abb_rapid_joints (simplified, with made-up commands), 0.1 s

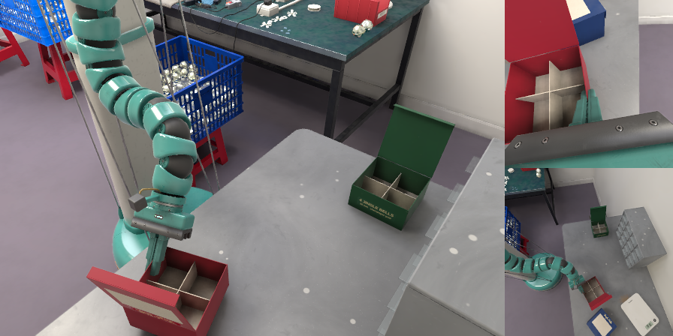R joints 8 1 7 25 -25 -28 -115, 514 -463 70, 19 -64 -74, -96 -29 0, 1. Torso joints 838. Camera 951 -723 728, -45 62 -65, 81 59 0
MoveAbsJ [8.4,0.5,6.7,25.0,-24.9,-27.9,-114.7], v10, fine, tool0;
g_MoveTo 0.7;
Set_torso [838.0];

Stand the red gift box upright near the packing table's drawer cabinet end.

MoveAbsJ [8.5,0.4,7.1,25.9,-24.1,-28.9,-115.8], v100, fine, tool0;
g_MoveTo 0.6;
